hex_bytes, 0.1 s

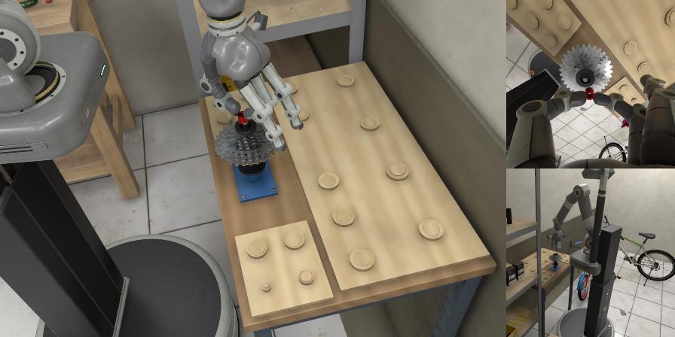R -81 565 669, 1 100 -1, 82 -1 -57, 10, tips 0 -19 158, 30 95 176, 0 14 160, -30 97 176. Base. Camera 1567, -8 73 68, 99 11 0

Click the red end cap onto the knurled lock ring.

8377DD8358087FE79FFFF800800800800800800800800800800800800800800800
